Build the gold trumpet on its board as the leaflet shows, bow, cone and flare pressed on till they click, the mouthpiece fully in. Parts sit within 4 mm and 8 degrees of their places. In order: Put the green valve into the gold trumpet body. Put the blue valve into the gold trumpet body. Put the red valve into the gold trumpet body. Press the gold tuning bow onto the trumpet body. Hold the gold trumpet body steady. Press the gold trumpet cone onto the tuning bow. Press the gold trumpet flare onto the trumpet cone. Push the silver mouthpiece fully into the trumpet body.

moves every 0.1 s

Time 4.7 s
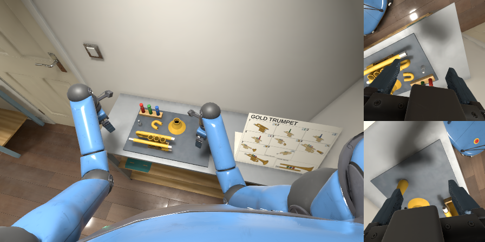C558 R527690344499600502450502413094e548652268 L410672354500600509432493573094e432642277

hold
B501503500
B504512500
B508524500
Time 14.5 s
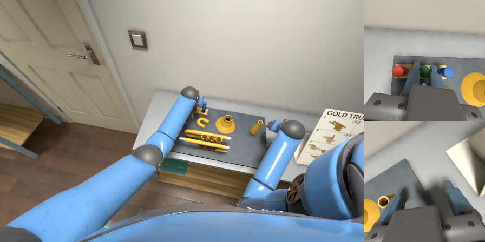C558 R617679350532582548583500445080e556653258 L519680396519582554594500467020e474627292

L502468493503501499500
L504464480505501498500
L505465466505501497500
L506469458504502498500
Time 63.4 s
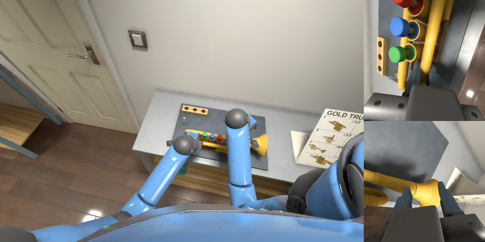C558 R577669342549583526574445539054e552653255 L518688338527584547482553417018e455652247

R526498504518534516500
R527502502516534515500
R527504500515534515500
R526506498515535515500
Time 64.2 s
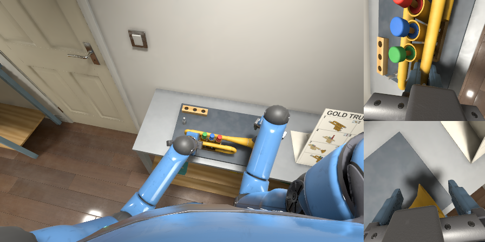C558 R601674342531593521572492431094e556653262 L518688338527584547482553417018e455652247

R520516491509537516500
R516518488508537516500
R510521486507536516500
R500522484505535517500 L500500500
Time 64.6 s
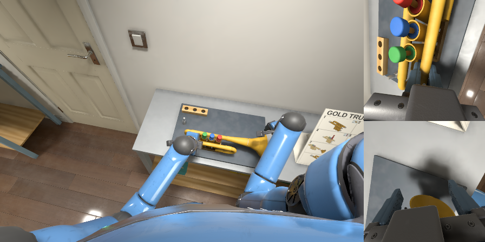C558 R608682337518597519522515404094e558653262 L518688338527584547482553417018e455652247

R491521485504532517500
R489515489503523512500
R490509493502515508500
R494503497501507504500
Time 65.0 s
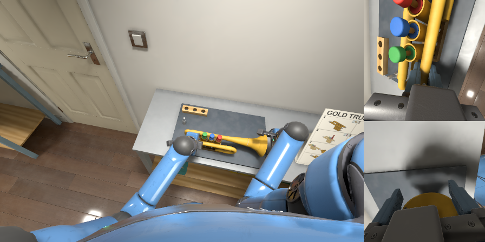C558 R604689332505598519482520404094e556653259 L518689338527583548482553417018e455652247

hold
R500500500500500500500
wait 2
R498499501
R495499502
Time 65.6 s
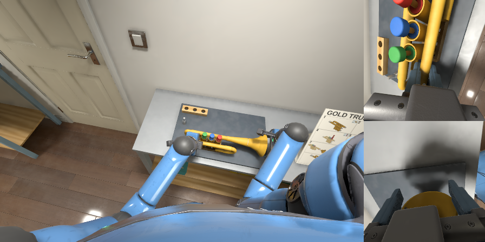C558 R603689332505598519480520404094e556653258 L518689338527583548483553417018e455652247

R493499502
R493500502
R494500502 L501500500
R494500501 L502500500
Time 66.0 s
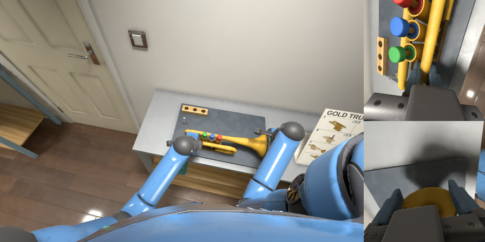C558 R601689333505598519481520404094e555653258 L518689338527583548482553417018e455652247

R494499501 L503500500
R493500501 L504500500
R492501502 L506500500
R491501502 L507500499
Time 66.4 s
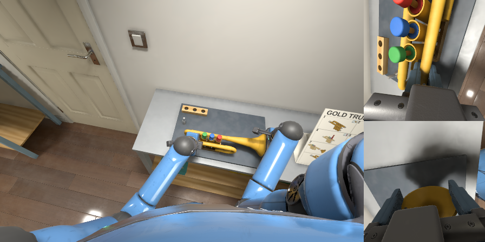C558 R600689333506598519480520404094e555653257 L518689338527584548483553417018e455652247

R491501501
hold
hold
R498501498 L504500500
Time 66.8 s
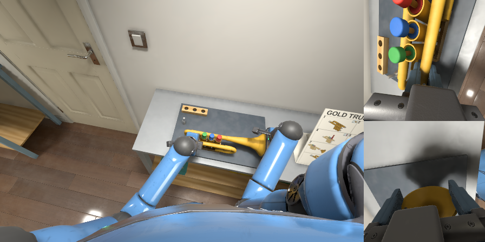C558 R600689333505598520480520404094e555653257 L518689338526583548483553417018e455652247

R505501497 L502500501500501499516
R506501498500500500500 L501500501
hold
hold
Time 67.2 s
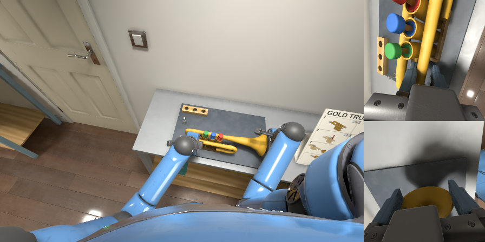C558 R601689332505598520480520404094e555653257 L519688338527583548483553417034e455652247

L499500500500500499500
hold
R500499500
hold
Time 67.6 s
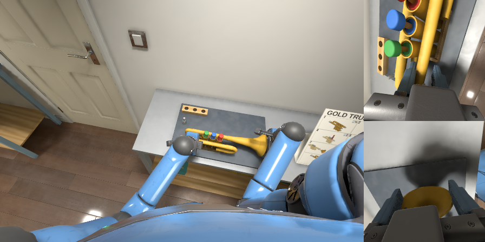C558 R601689333505598520480520404094e555653257 L518689338528583548483553417034e455652247

hold
hold
hold
R500495499 L499496497
R499490498 L497490495
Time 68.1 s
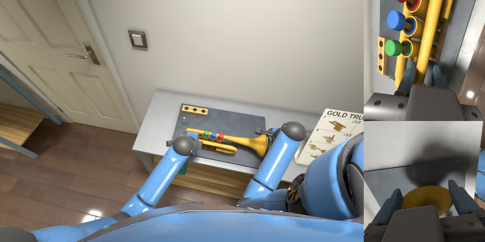C558 R601688332505598520480520404094e555653257 L518687338528583548483553417034e455652246

R499481496 L494482491500499499500
R499474495 L491475491499498497500
R499466497503500498500 L490473499497495492500
R500463502506500496500 L489477509496492488513
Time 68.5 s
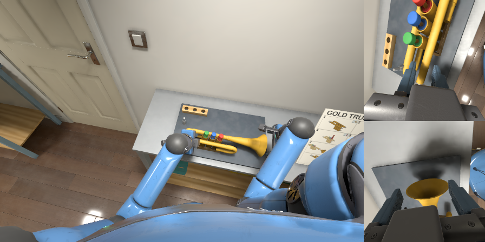C558 R601675331507597523481524405094e556653259 L514677336532582548493552415034e453653245

R501465517508500495500 L488483518495490487500
R502470533509500494500 L488488524495490486500
R503483544507499496500 L489493527495490486500
R503497549503498500500 L489496527495490486500
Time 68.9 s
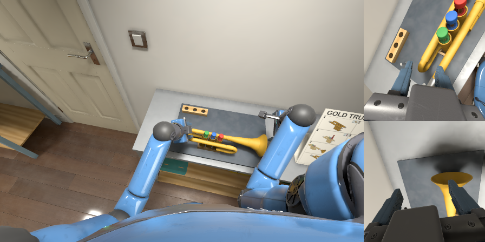C558 R602665346513593533484535408094e560652266 L509672346542577547516545412047e453652249

R503508548499498502500 L489499527495490486500
R502517544496499503500 L490500528495490486500
R501525536493501504500 L490503527495490487500
R501529527492501505500 L491505527495490487500
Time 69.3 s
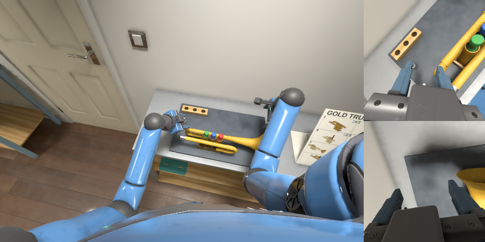C558 R603674364508596526482527405094e566648281 L504673358551571548538532413047e452651255

R501525516493501504500 L492508526496490486500
R500518507495501502500 L493511526496490486500
R500509502 L495515523495490486500
L497517521495490486500
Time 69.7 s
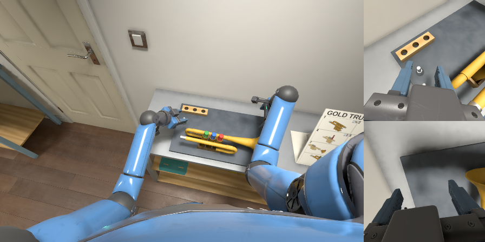C558 R603680367505598520481520404094e568646286 L502679370558563552556515419047e452649261

L500520517496491487500
L502520512496491489500
L502516507497493492500
L501510504498496494500
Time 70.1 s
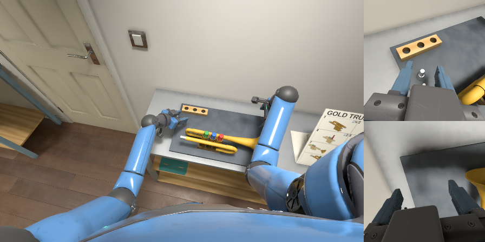C558 R603680367505598520481521404094e568646286 L502687375561557555567501425047e452648264

L500504502
hold
hold
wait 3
L501500500
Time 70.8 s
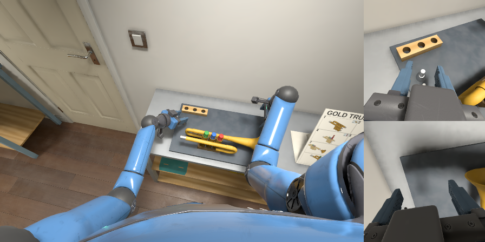C558 R603680367505598520481521404094e568646286 L502687375561556556567500426047e452648264

hold
hold
hold
L501504500
L502510501
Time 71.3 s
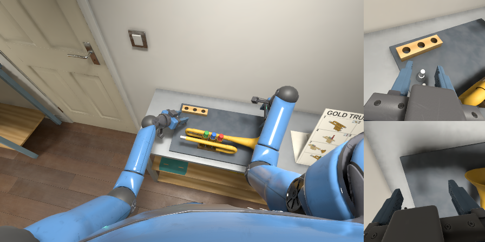C558 R603680367505598520481521404094e568646286 L503688375561556556567500426047e452648264

L504519503
L506525505500499500500
L506524504
L504519503500500500474
